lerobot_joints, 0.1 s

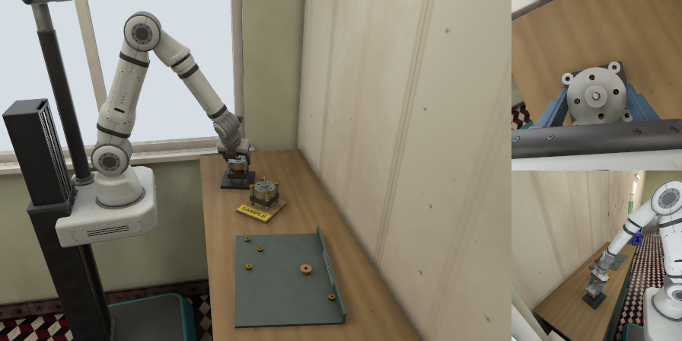R joints 5 17 132 62 33 59, 490 72 92, 25 46 -85, 88 -47 0, 73. Torso joints 538. Camera 237 -1171 735, 22 85 -48, 97 -25 -1
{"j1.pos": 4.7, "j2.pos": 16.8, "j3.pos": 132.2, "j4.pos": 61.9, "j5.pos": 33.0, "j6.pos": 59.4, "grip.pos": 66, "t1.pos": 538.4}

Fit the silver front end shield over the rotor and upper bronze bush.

{"j1.pos": 4.9, "j2.pos": 18.3, "j3.pos": 132.7, "j4.pos": 64.6, "j5.pos": 32.1, "j6.pos": 56.0, "grip.pos": 57, "t1.pos": 538.5}
